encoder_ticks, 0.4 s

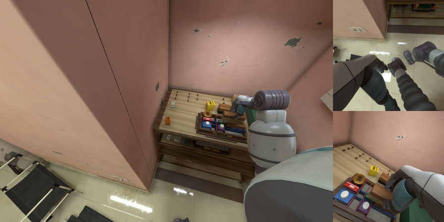R joints 12 20 39 131 18 -99 13, 446 -567 943, 1 1 -100, 81 -58 0, 31, tips 21 33 153, 34 83 154, 9 84 154. L joints -24 15 -14 133 7 -101 24, 74 144 673, -78 -5 -63, -63 -3 78, 119, tips 21 14 152, 30 -130 154, 6 -130 154. Torso joints 509. Base. Camera 169 -28 1477, 62 -24 -75, -36 -93 0
2190,2273,2494,3537,2255,926,2191,31,21,33,153,34,83,154,9,84,154,1781,2220,1883,3560,2129,900,2324,119,21,14,152,30,-130,154,6,-130,154,509,0,0,2048

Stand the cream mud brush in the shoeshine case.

2125,2249,2567,3554,2302,954,2152,16,23,51,148,33,73,152,8,76,151,1782,2220,1883,3560,2129,899,2324,119,21,13,152,30,-130,154,6,-130,154,509,0,0,2048
